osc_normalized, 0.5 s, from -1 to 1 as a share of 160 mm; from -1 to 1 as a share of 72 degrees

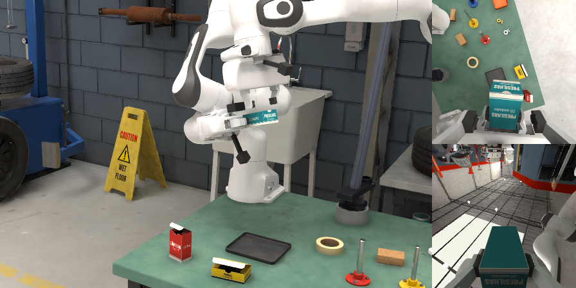R 424 -104 1178, 24 92 32, -97 25 0, 46. L 430 -77 1231, 5 30 -95, 99 -16 0, 70. Camera 1605 706 1525, -75 -59 -28, -63 78 3

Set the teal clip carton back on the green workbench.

[0.000, -0.003, 0.000, 0.000, 0.000, 0.000, 0.11, 0.020, 0.066, -0.224, 0.025, -0.004, -0.066, 0.26]
